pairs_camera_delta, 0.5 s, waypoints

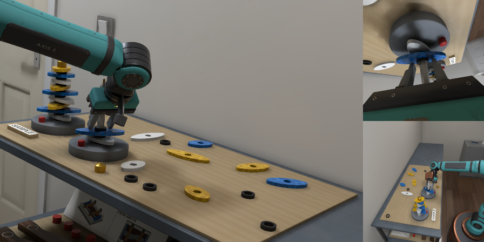R -202 7 1310, -42 57 71, -85 3 -52, 42. Base. Camera 417, 11 -97 -23

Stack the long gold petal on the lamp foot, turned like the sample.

position x=+14 y=-35 z=-27 rotation rx=-0.2 ry=+0.0 rz=-0.1 grip=+16 | base forward=+0 left=+0 turn_left=+0.0
